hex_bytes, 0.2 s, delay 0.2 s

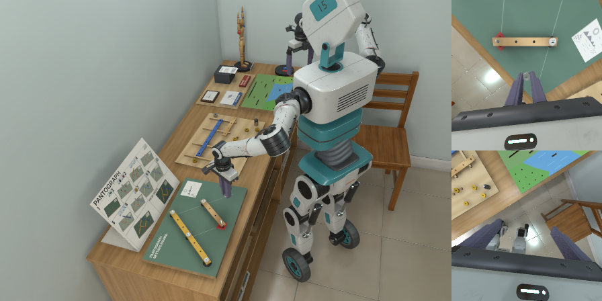R 311 1012 1778, 0 100 0, 84 0 53, 128. L -94 1242 1128, 0 100 0, -67 0 74, 18. Base. Camera 1344, -5 66 75, 100 8 0

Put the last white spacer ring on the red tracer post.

8008008008008008000009546F3824800800800E82800800800
